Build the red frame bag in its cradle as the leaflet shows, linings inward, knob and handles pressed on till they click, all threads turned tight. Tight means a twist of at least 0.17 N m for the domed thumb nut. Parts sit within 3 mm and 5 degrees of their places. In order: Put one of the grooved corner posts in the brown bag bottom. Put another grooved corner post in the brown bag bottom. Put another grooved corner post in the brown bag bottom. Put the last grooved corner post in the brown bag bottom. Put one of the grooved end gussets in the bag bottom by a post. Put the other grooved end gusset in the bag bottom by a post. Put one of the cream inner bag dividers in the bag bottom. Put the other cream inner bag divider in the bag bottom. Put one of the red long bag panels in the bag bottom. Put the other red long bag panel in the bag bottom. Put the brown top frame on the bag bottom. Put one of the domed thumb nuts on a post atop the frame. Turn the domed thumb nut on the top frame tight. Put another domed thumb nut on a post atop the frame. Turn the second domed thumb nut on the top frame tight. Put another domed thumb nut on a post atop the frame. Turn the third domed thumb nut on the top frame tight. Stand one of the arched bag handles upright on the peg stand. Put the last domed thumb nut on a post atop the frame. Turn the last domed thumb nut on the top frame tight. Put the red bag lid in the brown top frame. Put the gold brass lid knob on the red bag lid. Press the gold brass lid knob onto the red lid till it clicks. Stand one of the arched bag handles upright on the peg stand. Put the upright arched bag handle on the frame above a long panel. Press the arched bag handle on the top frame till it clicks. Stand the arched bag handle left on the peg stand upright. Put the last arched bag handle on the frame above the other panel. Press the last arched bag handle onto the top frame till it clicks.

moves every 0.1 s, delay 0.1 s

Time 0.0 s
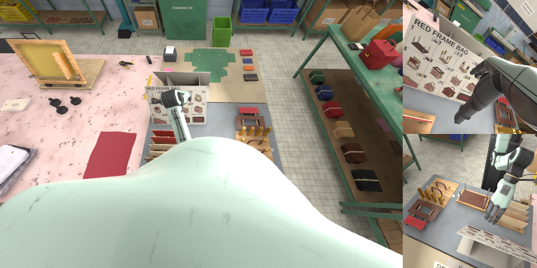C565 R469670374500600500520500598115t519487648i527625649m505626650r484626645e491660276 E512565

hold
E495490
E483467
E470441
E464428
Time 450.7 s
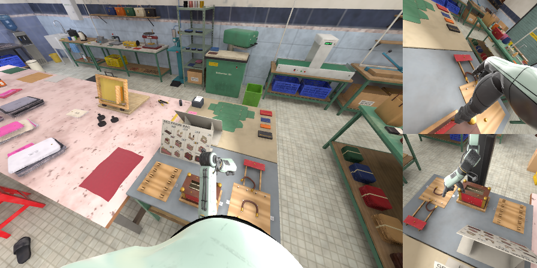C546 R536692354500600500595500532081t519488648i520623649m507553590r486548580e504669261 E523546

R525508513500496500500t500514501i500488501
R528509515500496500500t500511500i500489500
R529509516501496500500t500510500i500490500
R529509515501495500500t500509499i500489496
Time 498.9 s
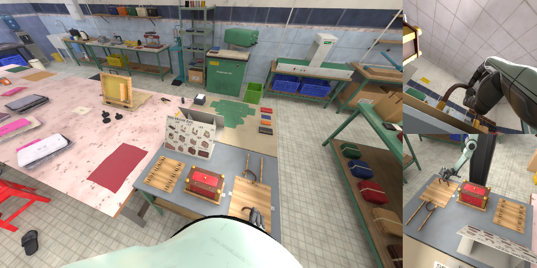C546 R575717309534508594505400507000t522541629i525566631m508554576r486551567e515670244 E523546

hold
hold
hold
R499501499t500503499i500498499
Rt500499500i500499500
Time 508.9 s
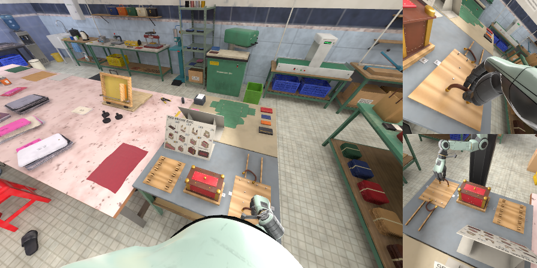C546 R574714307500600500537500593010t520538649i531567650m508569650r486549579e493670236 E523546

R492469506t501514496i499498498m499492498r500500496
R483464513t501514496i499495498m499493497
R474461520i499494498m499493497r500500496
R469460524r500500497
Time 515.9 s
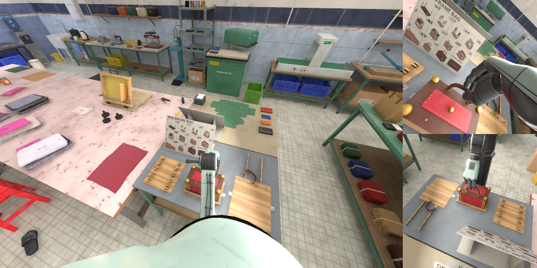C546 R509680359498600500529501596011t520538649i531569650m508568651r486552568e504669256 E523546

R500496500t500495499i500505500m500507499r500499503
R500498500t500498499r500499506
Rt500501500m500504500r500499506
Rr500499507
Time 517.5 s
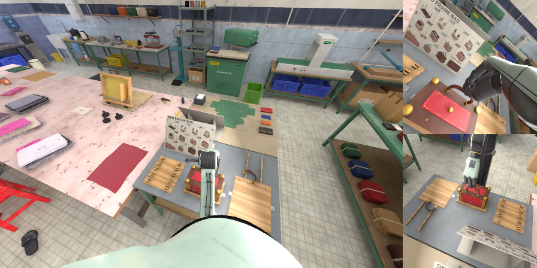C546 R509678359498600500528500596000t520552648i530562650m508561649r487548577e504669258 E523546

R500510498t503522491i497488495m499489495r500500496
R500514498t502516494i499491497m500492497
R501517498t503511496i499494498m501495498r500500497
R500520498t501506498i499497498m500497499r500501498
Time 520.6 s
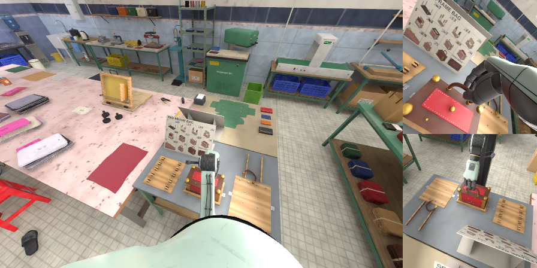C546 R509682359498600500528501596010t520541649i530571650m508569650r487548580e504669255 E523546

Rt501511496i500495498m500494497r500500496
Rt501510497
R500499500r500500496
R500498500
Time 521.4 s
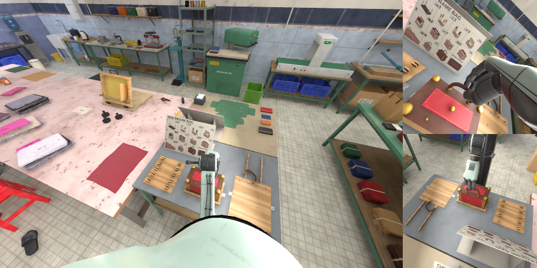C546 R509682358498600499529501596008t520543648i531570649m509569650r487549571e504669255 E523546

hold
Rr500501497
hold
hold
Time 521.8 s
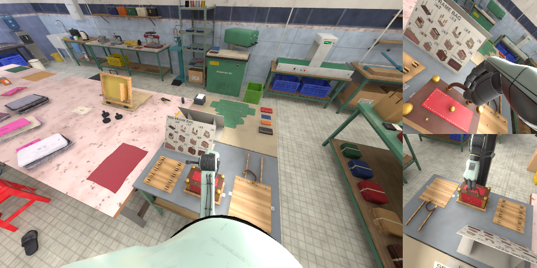C546 R509682358498600500529501596008t520543648i531570649m509569650r487550568e504669255 E523546

R500499500t500505499i499498500m499497499
R500501500t501500500i500501500m500501500r500499501
Rt500499500
R500500499
R500499500t500499500i500501500m500501500
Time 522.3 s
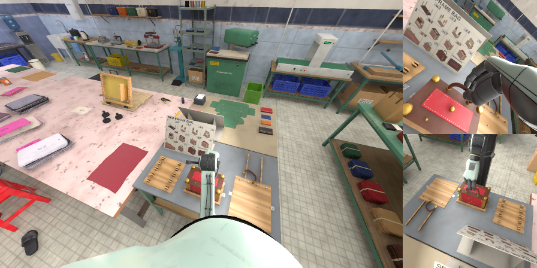C546 R509682359498600500529501596011t520541648i531572649m509570650r487549569e504669255 E523546

R499499500i500502500m500501500
Rt500495500i500505500m500505500r500500501
Rt500491500i500509500m500510500r500499505
Rt500491500i500508500m500510500r500499507
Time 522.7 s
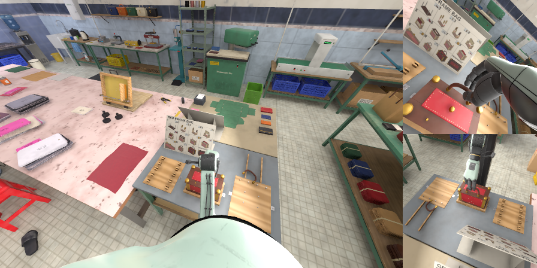C546 R509681359498600500529501596020t520537649i531576649m509575650r487549570e504669256 E523546

R501500500r500499507
Rr500500506
R500499500
R500493500
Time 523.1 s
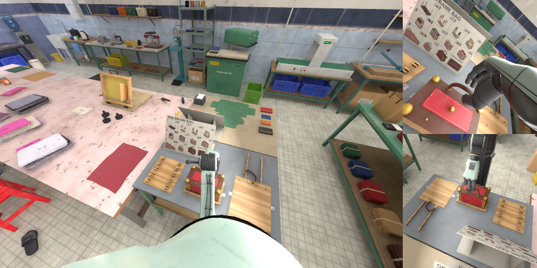C546 R509681359498600500529501596031t520531648i531581649m509581650r487548578e504669256 E523546

R500487500r500500501
R500484500
R500485500
R500491500
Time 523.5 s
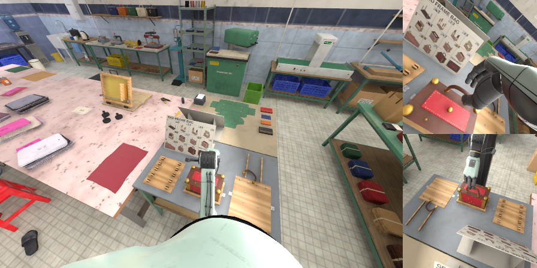C546 R509675359497600500529501596032t520531648i531581649m509582650r487548579e504669259 E523546

hold
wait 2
Rt500499500i500502501
Rt499490502i498513503m498490493
Rt499474503i494528503m498477474
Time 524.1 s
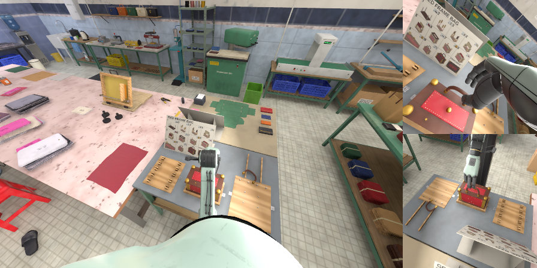C546 R509674359498600500529501596034t519529649i531585651m508580649r487548579e504669260 E523546

Rt500463500i491535499m499474456
Rt501469497i492529496m500484453
Rt501480496i497517496m501494468
Ri497508498m501497487
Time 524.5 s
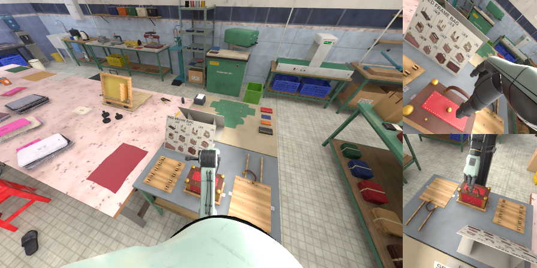C546 R509674359498600500529501596078t520492649i522622649m507554596r487548579e504669260 E523546

Rm501498493
hold
Rt500499500
hold
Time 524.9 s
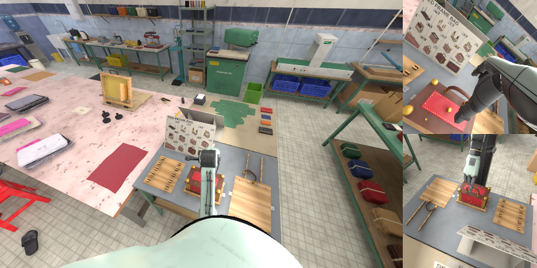C546 R509674359498600500529501596081t520487647i520623649m508552590r487548579e504669260 E523546

hold
hold
R510505502500502500500t500503501i500496501
R522511504500504501500t500507501i500493501
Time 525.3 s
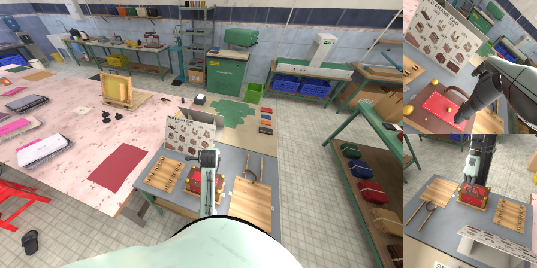C546 R511675359498600500530501596081t520487648i520622649m508552590r487548579e504669260 E523546

R531516505500506502500t500510501i500490500
R536518506500506502500t499511500i499493499
R537519507500507501500t499510500
R537518507500507501500t500511500i500495499
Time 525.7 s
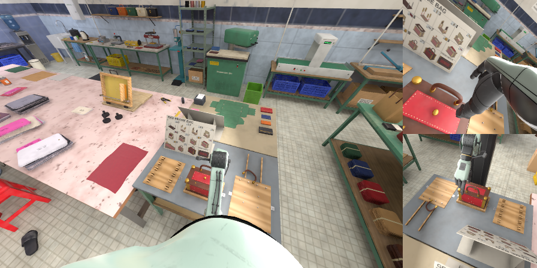C546 R525683362494600499538503592062t519500649i519610650m508552590r487548579e507669260 E523546

R538519507500507501500t500511500i500493500
R538519507500507501500t500510496i500490496
R537519506500507501500t501511489i500489490
R538519506500507501500t502510484i502490485
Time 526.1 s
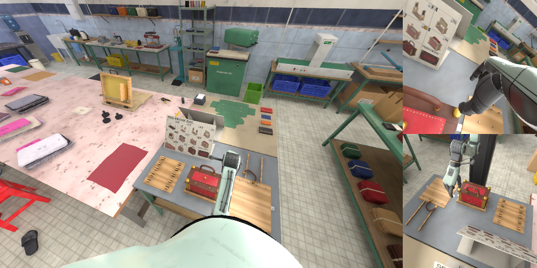C546 R542692364491600499547505588042t520514645i520598646m508552590r487548579e510668262 E523546

R538519507500507501500i502491484
R537519507500507501500t501506490i502491490
R537519507500507501500t501507495i502491496
R538519507501507501500t500510496i501490499
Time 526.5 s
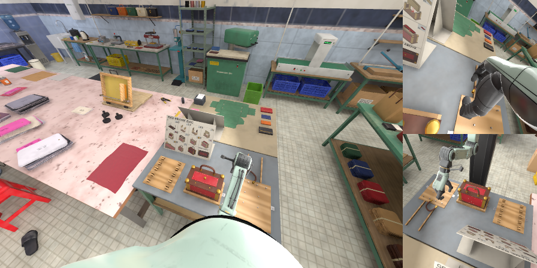C546 R559700367488599499556507582027t522523630i522586631m508552590r487548579e516667266 E523546

R538519507501507501500t501509499i501495500
R537519506500507501500i500496500
R537519507500507501500t500501500
R537519507501507501500t500496499i501496499m500500499r500500499
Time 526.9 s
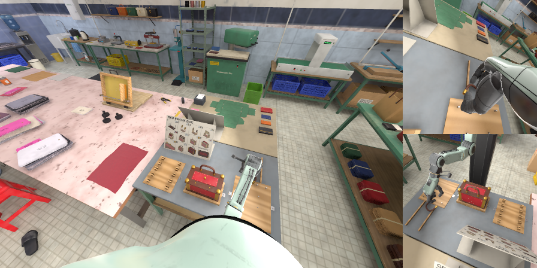C546 R575709370485599501564509576015t523532629i523580631m508552589r487548579e522664272 E523546

R538520507501507501500t500497500i500499500m500501500r500500501
R537520506501507501500t500502500
R535523506501507500500t500501500i499500500r500500501
R531525506501506500500t500504499i500497499m500500498r500501498
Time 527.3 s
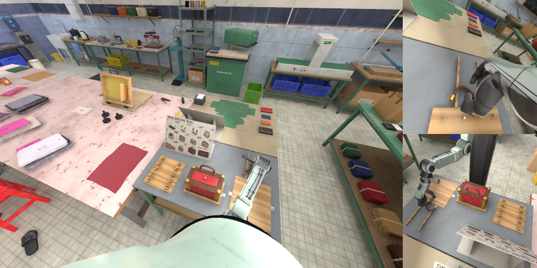C546 R591718373482598503571510569015t522531629i523578631m508553589r487548580e531660278 E523546

R521526504500504500500t500502500i500501500m499500500r500501500
R511525502m500500501
R504520501501501499500r500500501
R501513501
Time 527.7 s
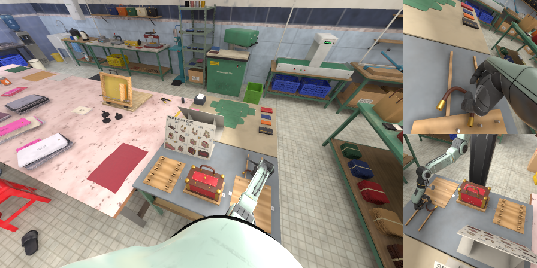C546 R598729374482598504574511567014t522533629i523579630m508553590r487549580e536656282 E523546

R499507500
hold
R500500500
hold
hold
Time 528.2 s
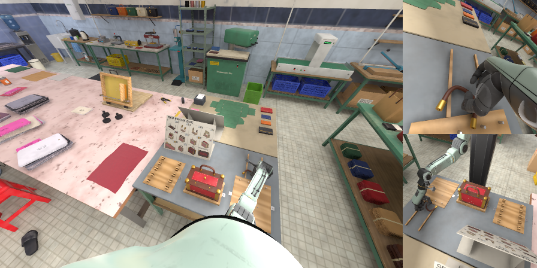C546 R598731374482598505574510567014t522533629i523579630m508553590r487549580e536656282 E523546

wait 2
R499506501
R498512502500499500500
R499513501
R500510500
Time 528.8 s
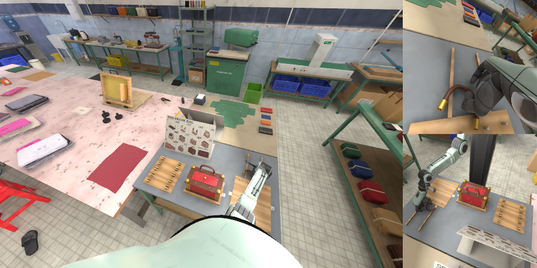C546 R597735375482598504573510567014t522533629i523579630m508553590r487549580e536656283 E523546

R500509500500500500500
R500508500
R500505500
R500502500
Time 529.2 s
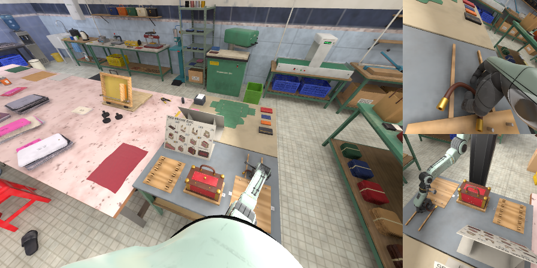C546 R597738375482598504573510567014t522533629i523579630m508553590r487549580e537655284 E523546

R500501500
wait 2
Rt500502500i500498500
Rt500505500i501495500
hold
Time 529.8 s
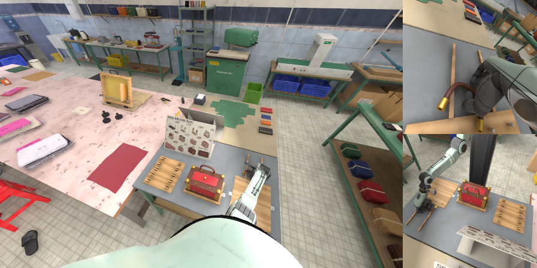C546 R598738375482598504573510567011t522535629i523577631m508553590r487549580e537655284 E523546

Ri501495500
Ri500495500
Rt500501500i500495500
Rt500502500i500495500
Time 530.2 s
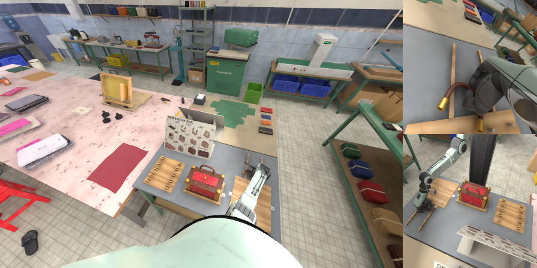C546 R598738375482598504573510567004t522538629i524571631m508553590r487549580e537655284 E523546

Rt500503500i501495500
Rt500504500i501495500
Rt500500499i500499500
Rt500502498i500498498m500500498r500500499
Rt500504497i500497497m500499496r500500496
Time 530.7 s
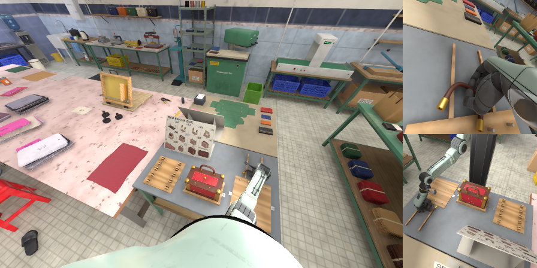C546 R598738375482598504573510567001t522540629i525568631m508553590r487549580e537655284 E523546

hold
Ri501496499m500500496r500500496
Rt501504499m500500496r500500497
Rm500500496r500500497
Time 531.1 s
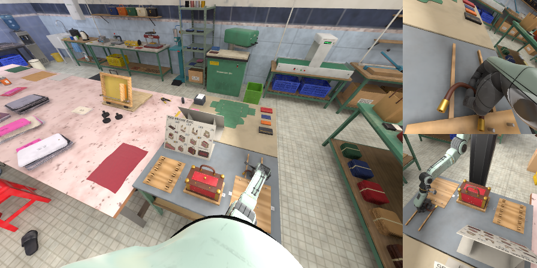C546 R597738375482598504573510567000t522541628i525567630m508552585r487549575e537655284 E523546

Rt501505499m500500496r500500497
R500499500m500500496r500501497
R500496500
R500494500m500500496r500501497
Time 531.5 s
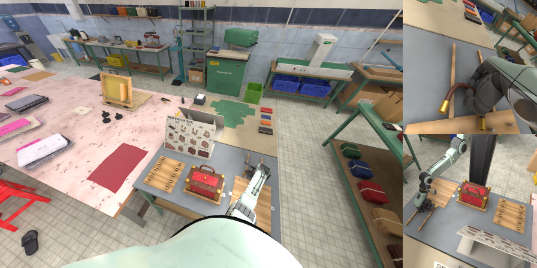C546 R597738375482598504573510567000t522541629i525567631m508552580r487550572e537655284 E523546

R500492500
R500490500m500501497r500501497
R500487500
R500484500
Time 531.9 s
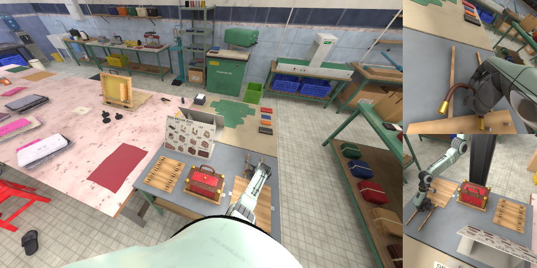C546 R597734375482598504573510567000t522541629i525567631m508553576r487551568e536656283 E523546

R500485500
R500489500
R500494500
hold
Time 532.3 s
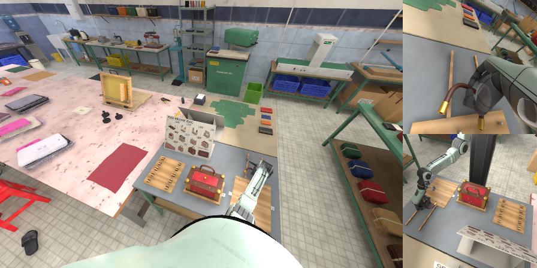C546 R598729375482598504573510567000t522541629i525567631m508553576r487551568e535657282 E523546

hold
hold
hold
R498499495501498498500
R497498489503496496500
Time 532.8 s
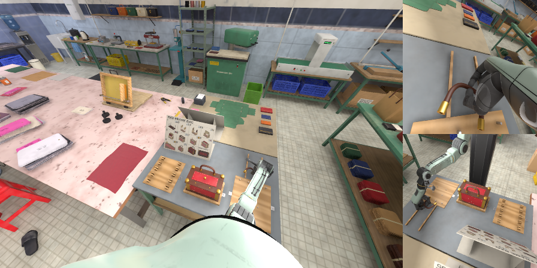C546 R597728374483599505572509568000t522541629i525567631m508553576r487551568e534657281 E523546

R495498484504495495500
R494498482505494494500
R494498481506493493500
R494499480506492493500
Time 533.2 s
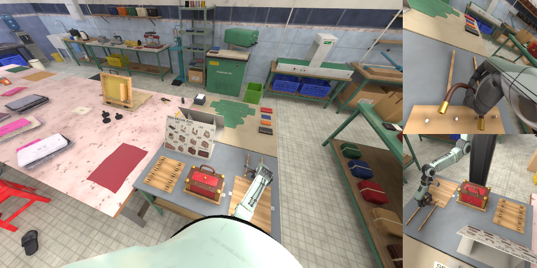C546 R595727367492599511566497575000t522541629i525567631m508553576r487551568e527663270 E523546

R494501481506492492500
R494502482506492492500
R495503483506492492500
R496504485506492493500
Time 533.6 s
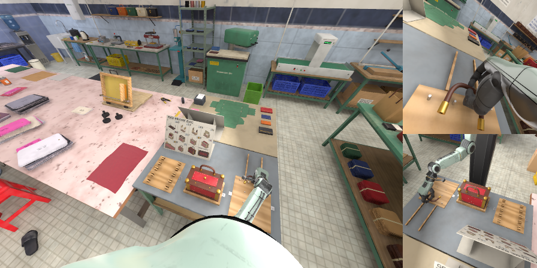C546 R593728359503598519555482582000t522541629i525567631m508553576r487551568e520668259 E523546

R497505489506492493500
R498505491505493494500
R498504494504494495500
R498503496504496496500
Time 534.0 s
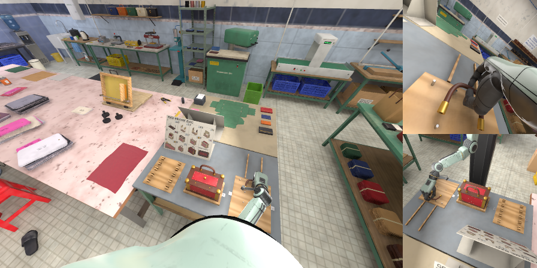C546 R592730355510596528543471585000t522541629i525567631m508553576r487551568e516669254 E523546

R499502499502498498500
hold
hold
R500500500500500500500
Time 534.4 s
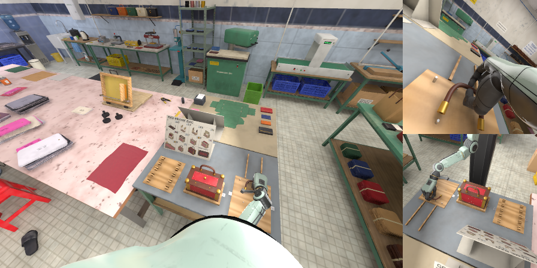C546 R592730355511595530541469585000t522541629i525567631m508553576r487551568e515669253 E523546

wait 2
R500501499
R500503498
R500504498
R500503499
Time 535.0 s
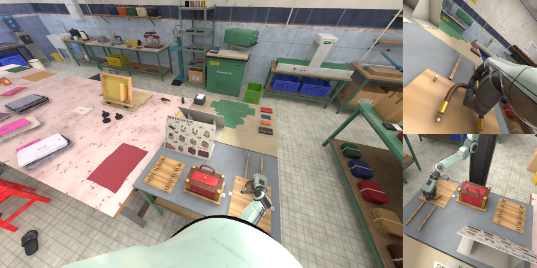C546 R592731354511595530541468585000t522541629i525567631m508553576r487551568e515669253 E523546

hold
R500501500
Rt502504498i500496498m500501500r500501500
hold
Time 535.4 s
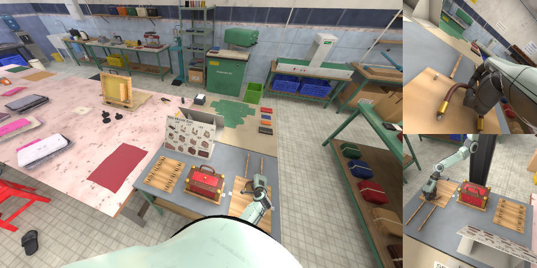C546 R592732354511595530541468585000t522541629i525567631m508553576r487551568e515669253 E523546

hold
Rt501502499i501498499
R500500500t499500500i501500500m500499500r500499500
Ri500501500
Rt500499500
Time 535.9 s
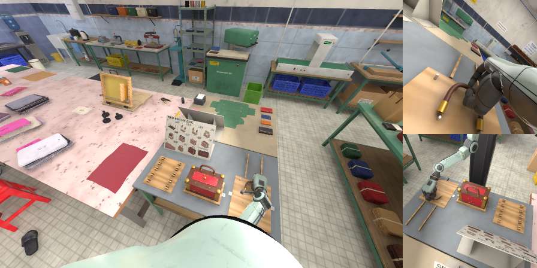C546 R592732354511595530541468585002t522540629i525567631m508554576r487551568e515669253 E523546

Ri499501500
Rt500498500i500501500
Rt500495500i499506500m500500501r500500501
Rt500492501i499510499m500499506r500498506
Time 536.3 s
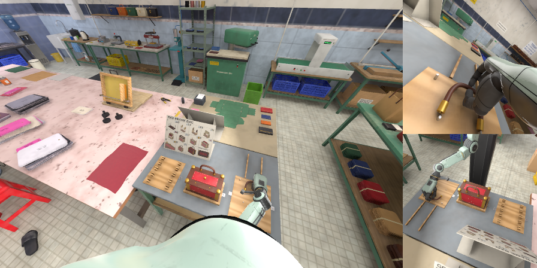C546 R592732354511595530541468585003t522539629i525569631m508553576r487551568e515669253 E523546

Rt500493500i499510500m500498509r500499506
Rt500497500i499506500m500499510r500499507
Rt500501499m500500507r500499506
Rm500501505r500499505
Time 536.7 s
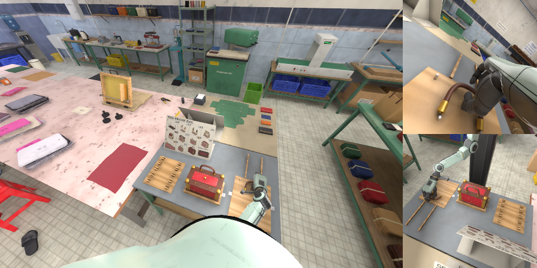C546 R592732354511595530541468585014t522532629i523579631m508551586r487549575e515669253 E523546

hold
Rr500500502
hold
hold
R500500501496499501500
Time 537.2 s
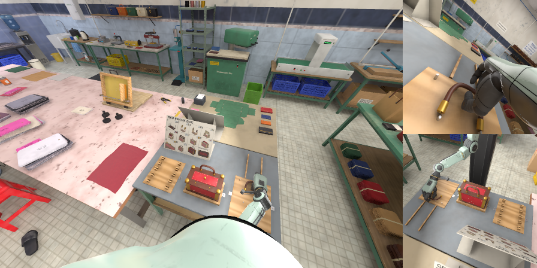C546 R592732354511595530541468585013t522533629i523579631m508552589r487549580e515669253 E523546

R500500501492499503500
R501499502489499504500
R501500502487499505500
R501500502486498505500
